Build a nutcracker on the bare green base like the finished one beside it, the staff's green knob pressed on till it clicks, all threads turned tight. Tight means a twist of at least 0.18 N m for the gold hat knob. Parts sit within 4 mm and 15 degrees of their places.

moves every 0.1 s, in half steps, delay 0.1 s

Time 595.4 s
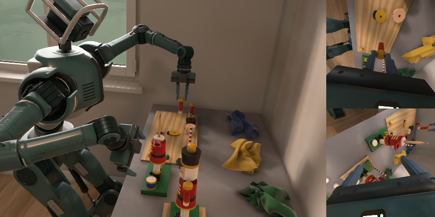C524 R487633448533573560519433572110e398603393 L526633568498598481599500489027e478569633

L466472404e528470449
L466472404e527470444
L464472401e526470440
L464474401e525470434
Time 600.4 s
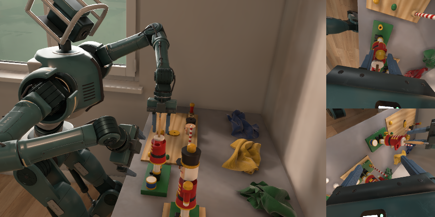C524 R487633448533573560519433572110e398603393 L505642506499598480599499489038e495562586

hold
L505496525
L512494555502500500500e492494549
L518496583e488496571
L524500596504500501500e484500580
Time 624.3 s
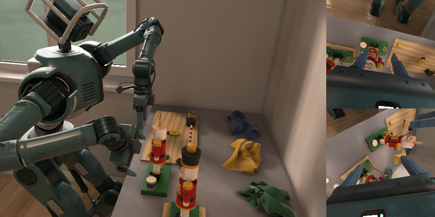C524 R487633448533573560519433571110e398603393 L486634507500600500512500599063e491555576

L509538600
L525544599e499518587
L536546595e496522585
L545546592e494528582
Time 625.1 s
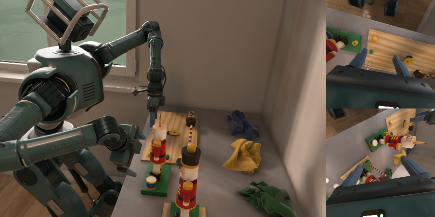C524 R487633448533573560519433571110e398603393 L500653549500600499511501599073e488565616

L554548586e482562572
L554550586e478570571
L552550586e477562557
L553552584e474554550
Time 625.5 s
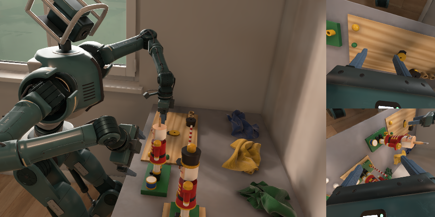C524 R487633448533573560519433572110e398603393 L511664567500600500511500599073e484579630

L551554583e476552540
L549558583500498500500e480544531
L546558578e484530521
L535552562
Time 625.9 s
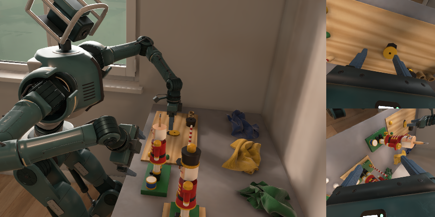C524 R487633448533573560519433572110e398603393 L520675583499600500511501599073e480587636

L522542543
L512524521
hold
hold
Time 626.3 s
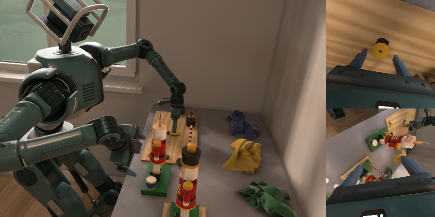C524 R487633448533573560519433572110e398603393 L524682591499600500511501599073e479591638

L500498500
hold
hold
L498516498
L498530498502500498500e504526499
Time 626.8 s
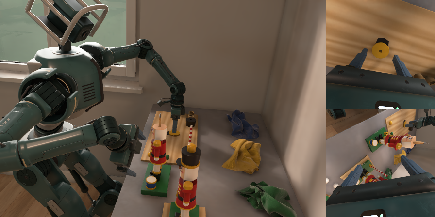C524 R487633448533573560519433572110e398603393 L524683590500600500511500599073e479591638

L498536500
L498530502
L500516500
hold
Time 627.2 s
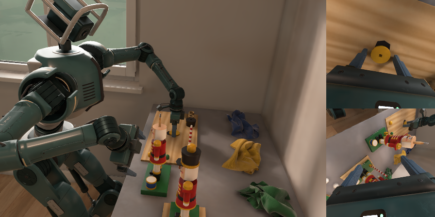C524 R487633448533573560519433572110e398603393 L523689591500600501511499599073e479595637

hold
L500500500500500500472
hold
hold
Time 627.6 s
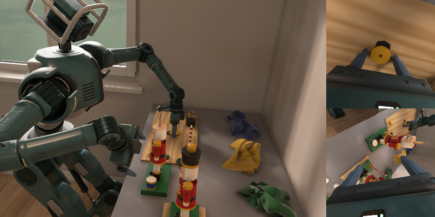C524 R487633448533573560519433572110e398603393 L524689591500600501511499599062e480596637

hold
hold
hold
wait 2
L498474489
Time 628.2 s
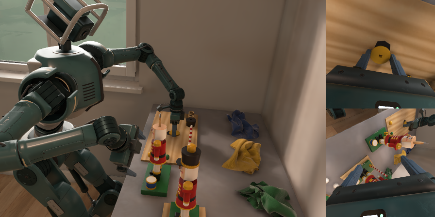C524 R487633448533573560519433572110e398603393 L524689591500600501511499599054e480596637

L496448477
L492428460
L485420442
L483418429e516464481
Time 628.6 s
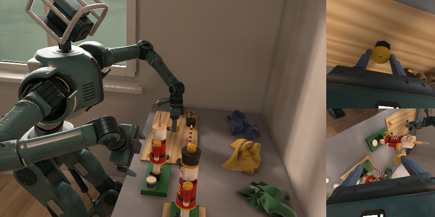C524 R487633448533573560519433572110e398603393 L522676582500600501510499599054e480591637

L484420426e522460472
L482422423e523458468
L482424425
L482424423
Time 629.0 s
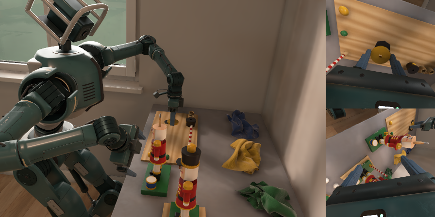C524 R487633448533573560519433572110e398603393 L519661568500600501510499599054e484584632

L483426421
L481426421
L481426421
L483426421e518456440
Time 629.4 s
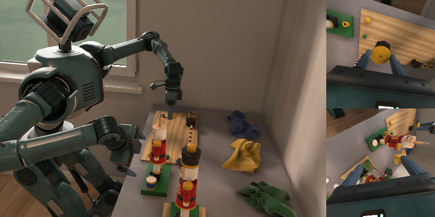C524 R487633448533573560519433572110e398603393 L515645552500600501510499599054e489577622

L483430419e517458436
L481430419e513460433
L481432419e510462429
L482434415e506464426
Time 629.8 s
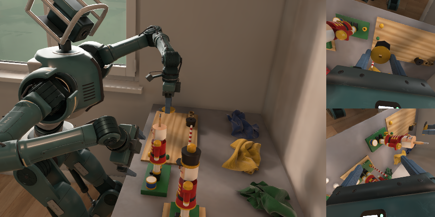C524 R487633448533573560519433572110e398603393 L511628532500600501510499599054e493566604

L480436413e503466421
L479440410e500468418
L479446408e497474414
L478458406e493480409
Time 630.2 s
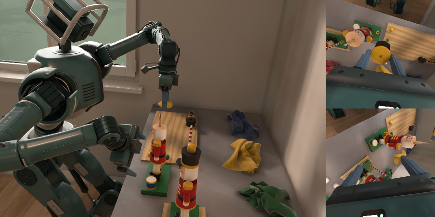C524 R487633448533573560519433572110e398603393 L507615513500600501510499599054e493559586

L480472406e491488409
L483492421e493498423
L487510442e494504446
L494512470
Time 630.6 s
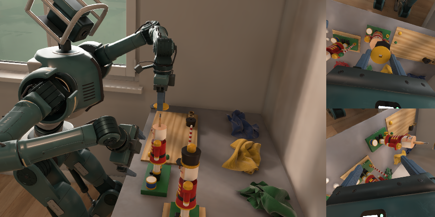C524 R487633448533573560519433572110e398603393 L503612496500600501510499599054e492558570

L498506489
hold
hold
hold
L504506501498504502500
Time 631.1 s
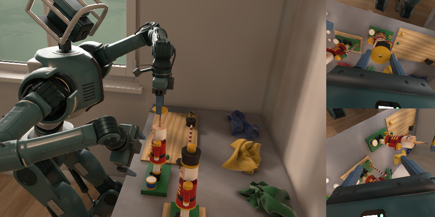C524 R487633448533573560519433572110e398603393 L503613495500600501510499599054e492558569

L506512503
L504516503
L502518500500502500500
L500518498
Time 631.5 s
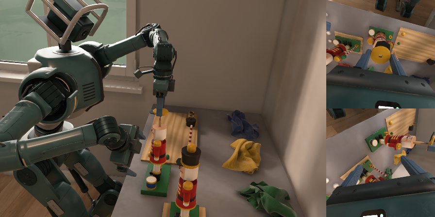C524 R487633448533573560519433572110e398603393 L504616495500600500512500599054e493560570

L500518500
L500518500
L500520500
L500532500
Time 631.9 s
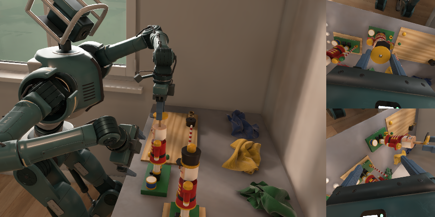C524 R487633448533573560519433572110e398603393 L504620495500600500513500599054e494562570

L500542500
L500542500
L500534500
L500520500
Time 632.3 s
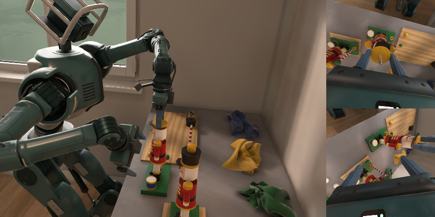C524 R487633448533573560519433572110e398603393 L504628495500600500513500599054e495566570

L500506500
hold
hold
L500500500500500500512
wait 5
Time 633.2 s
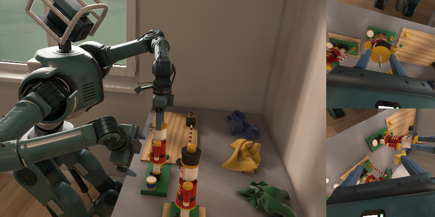C524 R487633448533573560519433572110e398603393 L504629495500600500513500599054e495566569

hold
hold
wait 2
L473494505e495484507
L443488511e491474515
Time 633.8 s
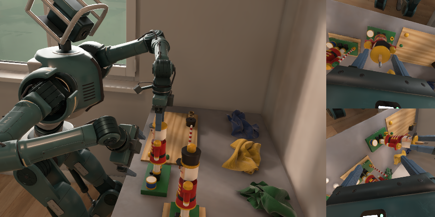C524 R487633448533573560519433572110e398603393 L504629495500600500513500599066e495566569

L420482525e491468527
L415482540e491470537
L435490559e494476554
L465502575500498500507
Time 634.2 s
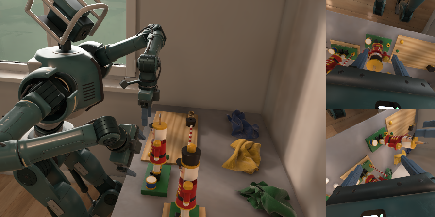C524 R487633448533573560519433571110e398603393 L489626500500600500513500599066e494560574

L503514586
L533524592
L554530590
L565532586e496528585
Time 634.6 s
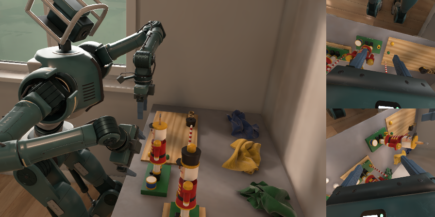C524 R487633448533573560519433571110e398603393 L489629520500600499512501599073e494562597

L570532581e491526576
L570532581e488528571
L569532583
L567532584
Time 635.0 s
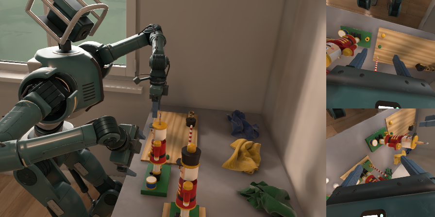C524 R487633448533573560519433571110e398603393 L501635535500600499512501599073e492567609

L565534586
L563534586
L560534587e476524550
L558534587e477522542
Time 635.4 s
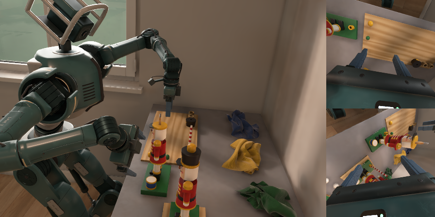C524 R487633448533573560519433571110e398603393 L515642554500600499512501599073e488575623

L556534590e478524539
L553536594e476524538
L549536593
L547538593
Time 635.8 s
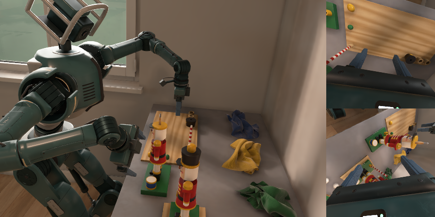C524 R487633448533573560519433572110e398603393 L527650573500600499512501599073e482579632

L547538593
L545540592
L543546592e491522513
L541552590e499518504
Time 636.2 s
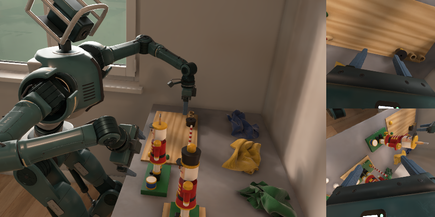C524 R487633448533573560519433572110e398603393 L538659596499600499512501599073e478587638

L540560585502498498500
L536566576
L525562558
L517550538
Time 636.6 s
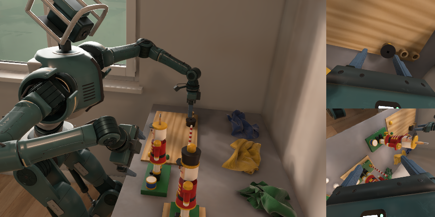C524 R487633448533573560519433572110e398603393 L545671611500600500512500599073e479591637

L509528518
hold
hold
hold
